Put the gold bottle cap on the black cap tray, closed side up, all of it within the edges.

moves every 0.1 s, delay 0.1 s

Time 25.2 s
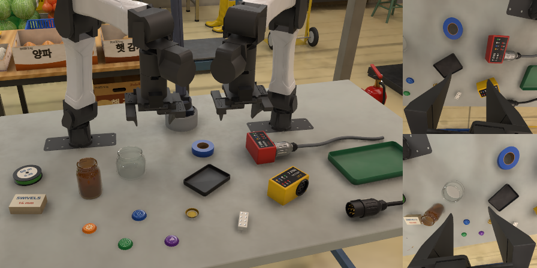C532 R471629473500600502598500519075 L519629481499600501599501517075

hold
R505501491499500500500
R512502476497499500493
R523506458495499499500
R536510438492499497495
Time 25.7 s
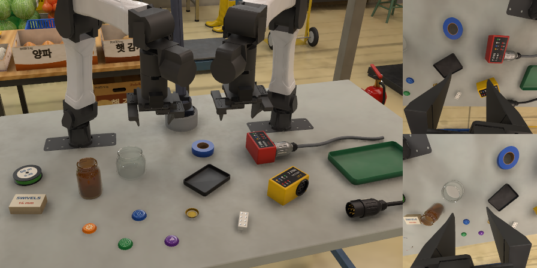C532 R471629473500600502598500519068 L519629481499600501599501517075

R542518428491499497500
R544526425492499497494
R543534427492499498500
R541542430493500499497
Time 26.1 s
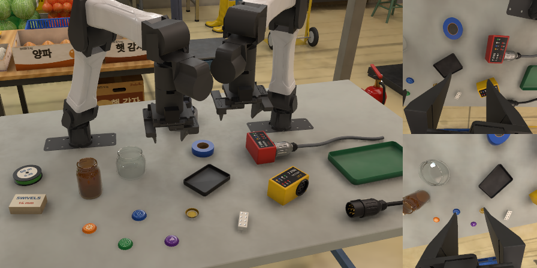C532 R482633455503600496598498519057 L519629481499600501599501517075

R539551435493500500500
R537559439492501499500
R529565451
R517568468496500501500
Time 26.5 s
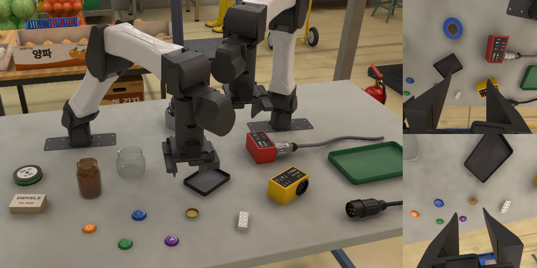C532 R493645440504600491598498518054 L519629481499600501599501517075

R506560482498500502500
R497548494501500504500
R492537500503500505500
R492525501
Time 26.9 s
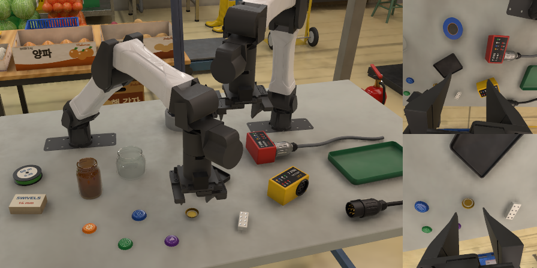C532 R495659435503599490598499518054 L519629481499600501599501517075

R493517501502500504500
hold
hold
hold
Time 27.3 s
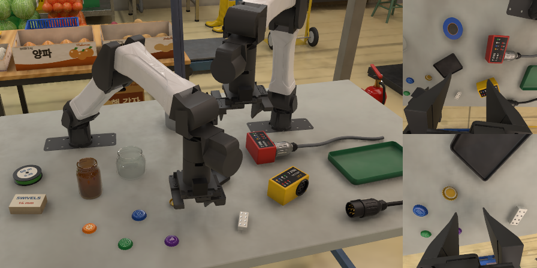C532 R495661436502600492598500518054 L519629481499600501599501517075

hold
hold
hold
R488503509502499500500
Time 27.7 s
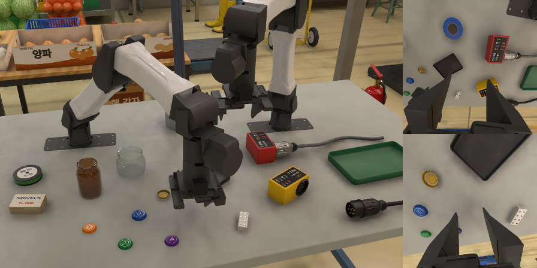C532 R495661436502600492598500518054 L519629481499600501599501517075

R482496518502499497500
R470491529505499497500
R464481534505499496500
R471477525503499495500
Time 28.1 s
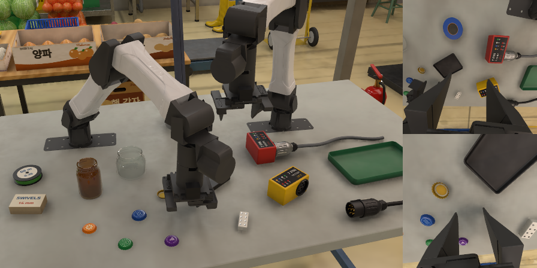C532 R490665440498600496598502518054 L519629481499600501599501517075

R480484516502499495500
R488494509502499497500
hold
R497503502501499499500
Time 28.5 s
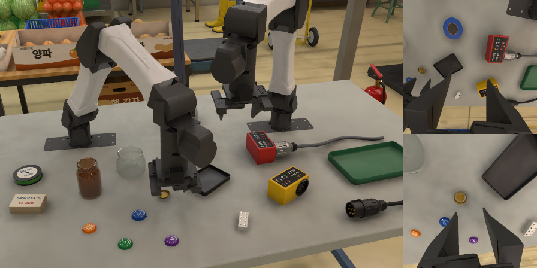C532 R483660447500600499598500518054 L519629481499600501599501517075

hold
hold
R496499503499500498500
R492498507
R488498513499500497500
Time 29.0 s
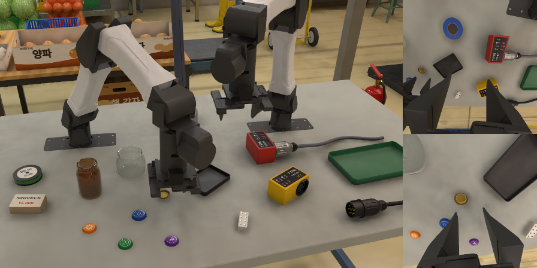C532 R482660447500600500598500518054 L519629481499600501599501517075

R485496516
R488495513498500497500
R491496509
R495498505499500498500
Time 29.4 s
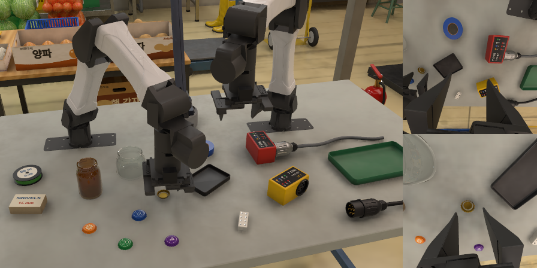C532 R479662451499600501598501518054 L519629481499600501599501517075

hold
hold
hold
R500507500500500499500
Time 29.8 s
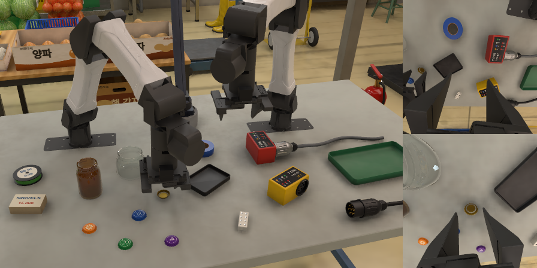C532 R477662453499600500598500518054 L519629481499600501599501517075

R500515499501500499497
R500520500
R500521500
R499521501
R499520502502500500496
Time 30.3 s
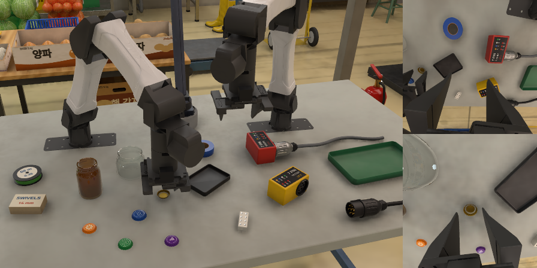C532 R477664452500600500598500518051 L519629481499600501599501517075

R497519503503500501500
R496517504
R496514504
hold
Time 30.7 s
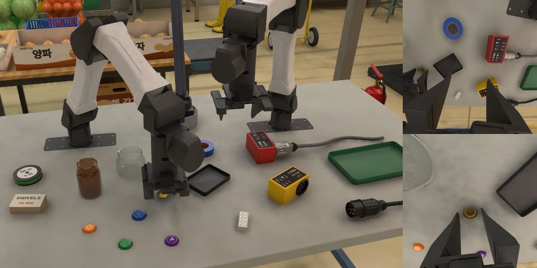C532 R477667452500600500598500518047 L519629481499600501599501517075

R496512504503500502480
hold
hold
R493512504502500503492
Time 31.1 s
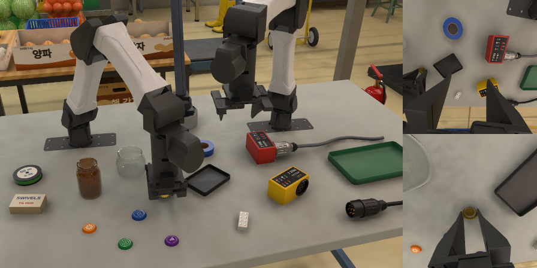C532 R478667452502600500598498518031 L519629481499600501599501517075

hold
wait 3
R497491504503499499500 L497498496495505504500
R502472503503499494500 L494497491490510508497
R506462505504498487500 L492494486484514512500
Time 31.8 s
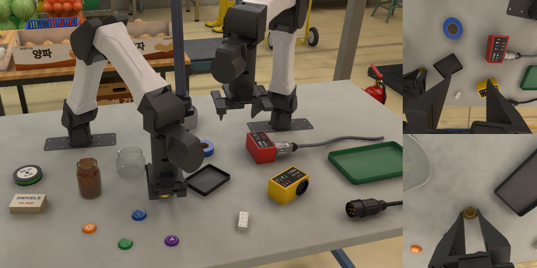C532 R478667452502600500598498518031 L519629481499600501599501517075

R510455506505497479500 L492490483479518515500
R513448503504498473500 L492486481476520517500
R514446501504498470500 L491484480474522518496
R513450502504498471500 L492483479474522518500
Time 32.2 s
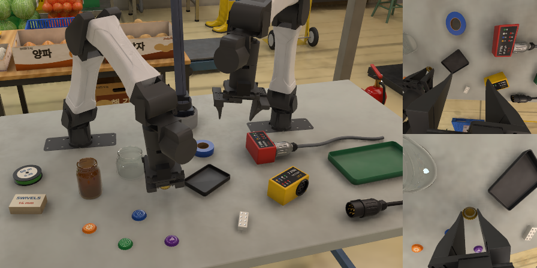C532 R478660453511599504598489518031 L518628479491599490599510506072

R511455504505497472500 L493484479474522518500
R511458506506497473500 L493484479474523518500
R512458506505497472500 L493484479474523518496
R512458506505497472500 L492484480474523518500
